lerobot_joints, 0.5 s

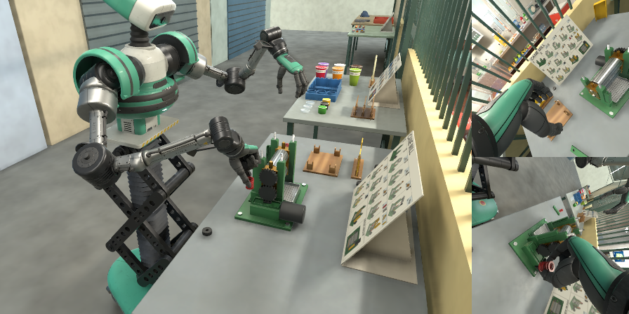R joints 37 49 -25 100 89 -81 -81, 490 -208 187, 36 7 -93, -21 98 -1, 9, tips 15 29 124, 15 62 126, 7 45 63, -10 43 56, -22 42 51. L joints 50 43 -18 113 57 -99 16, 500 219 335, 0 -1 -100, -94 34 0, 62, tips 15 -8 124, 21 -85 126, 4 -86 125, -13 -86 121, -27 -88 109. Torso joints 316. Base. Camera 777 -1057 706, -32 84 -44, 93 36 -1
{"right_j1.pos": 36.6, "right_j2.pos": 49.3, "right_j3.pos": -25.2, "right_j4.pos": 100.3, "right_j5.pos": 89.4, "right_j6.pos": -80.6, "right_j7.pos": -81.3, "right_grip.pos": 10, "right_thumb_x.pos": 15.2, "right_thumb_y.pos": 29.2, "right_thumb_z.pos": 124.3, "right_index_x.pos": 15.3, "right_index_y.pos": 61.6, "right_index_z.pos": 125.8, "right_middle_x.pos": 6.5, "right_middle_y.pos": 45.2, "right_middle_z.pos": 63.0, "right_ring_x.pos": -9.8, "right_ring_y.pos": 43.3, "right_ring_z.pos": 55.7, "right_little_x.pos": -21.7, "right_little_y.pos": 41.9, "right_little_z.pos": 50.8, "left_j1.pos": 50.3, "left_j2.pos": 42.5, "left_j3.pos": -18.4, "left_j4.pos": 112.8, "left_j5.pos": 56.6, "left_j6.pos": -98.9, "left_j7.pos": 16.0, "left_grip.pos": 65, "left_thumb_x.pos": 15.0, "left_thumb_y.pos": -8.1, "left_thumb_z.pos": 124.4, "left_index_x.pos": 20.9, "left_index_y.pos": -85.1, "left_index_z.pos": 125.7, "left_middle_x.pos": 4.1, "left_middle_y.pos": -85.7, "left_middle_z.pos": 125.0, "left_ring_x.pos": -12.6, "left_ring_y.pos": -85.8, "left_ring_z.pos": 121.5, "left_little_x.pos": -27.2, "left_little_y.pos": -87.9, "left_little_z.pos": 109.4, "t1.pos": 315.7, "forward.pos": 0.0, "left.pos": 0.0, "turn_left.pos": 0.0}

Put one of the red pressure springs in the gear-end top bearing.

{"right_j1.pos": 51.1, "right_j2.pos": 37.0, "right_j3.pos": -33.4, "right_j4.pos": 101.8, "right_j5.pos": 77.9, "right_j6.pos": -81.9, "right_j7.pos": -58.6, "right_grip.pos": 0, "right_thumb_x.pos": 16.0, "right_thumb_y.pos": 40.4, "right_thumb_z.pos": 121.5, "right_index_x.pos": 16.7, "right_index_y.pos": 50.4, "right_index_z.pos": 122.5, "right_middle_x.pos": 6.5, "right_middle_y.pos": 45.3, "right_middle_z.pos": 63.0, "right_ring_x.pos": -10.0, "right_ring_y.pos": 43.6, "right_ring_z.pos": 55.5, "right_little_x.pos": -21.0, "right_little_y.pos": 41.1, "right_little_z.pos": 51.4, "left_j1.pos": 50.2, "left_j2.pos": 42.5, "left_j3.pos": -18.3, "left_j4.pos": 112.8, "left_j5.pos": 56.6, "left_j6.pos": -98.9, "left_j7.pos": 16.0, "left_grip.pos": 65, "left_thumb_x.pos": 15.2, "left_thumb_y.pos": -8.3, "left_thumb_z.pos": 124.4, "left_index_x.pos": 20.9, "left_index_y.pos": -84.9, "left_index_z.pos": 125.7, "left_middle_x.pos": 4.1, "left_middle_y.pos": -85.6, "left_middle_z.pos": 125.0, "left_ring_x.pos": -12.6, "left_ring_y.pos": -85.3, "left_ring_z.pos": 121.5, "left_little_x.pos": -27.6, "left_little_y.pos": -87.4, "left_little_z.pos": 109.2, "t1.pos": 315.8, "forward.pos": 0.1, "left.pos": 0.0, "turn_left.pos": 0.0}
